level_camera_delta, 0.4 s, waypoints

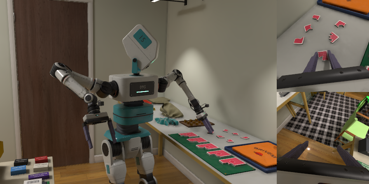R -175 499 1283, 33 82 -47, -82 1 -57, 128. L 601 644 1975, 51 82 -28, -48 0 -88, 43. Base. Camera 664, 0 17 99, 100 -2 0

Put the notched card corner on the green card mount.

R500500500500500500500 L499481495500500501490 B500500500
